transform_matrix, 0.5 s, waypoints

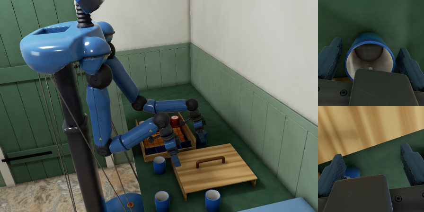R 383 -270 153, 26 -2 -97, -9 -100 0, 91. L 595 42 52, 26 -4 -97, -17 -99 0, 89. Base. Camera 231 -1323 955, 7 90 -44, 99 -12 -8
right matrix: 0.963 -0.089 0.256 0.383 -0.087 -0.996 -0.021 -0.270 0.256 -0.002 -0.967 0.153; gripper: 0.091
left matrix: 0.952 -0.170 0.256 0.595 -0.165 -0.986 -0.040 0.042 0.259 -0.004 -0.966 0.052; gripper: 0.089
base: 0.000 0.000 0.000

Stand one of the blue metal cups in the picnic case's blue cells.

right matrix: 0.963 -0.089 0.256 0.383 -0.086 -0.996 -0.021 -0.270 0.256 -0.002 -0.967 0.153
left matrix: 0.952 -0.169 0.255 0.595 -0.165 -0.986 -0.039 0.043 0.258 -0.005 -0.966 0.052; gripper: 0.087
